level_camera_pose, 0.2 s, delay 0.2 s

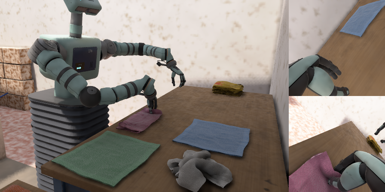R 46 397 1210, 1 100 3, 43 -3 90, 3, tips 13 31 104, 17 46 105, 4 46 105. L 203 281 1384, 0 100 0, -81 0 59, 30, tips 12 -18 105, 17 -61 106, 3 -61 105. Base. Camera 1214, 0 25 97, 100 -1 0
R512599553501600503543497590003t500500500i500500500m500500500 L551570596500600500419500559030t500500500i500500500m500500500 B500500500

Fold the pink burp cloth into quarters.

R512600552501600502543497590000t500503499i501496499m500497499
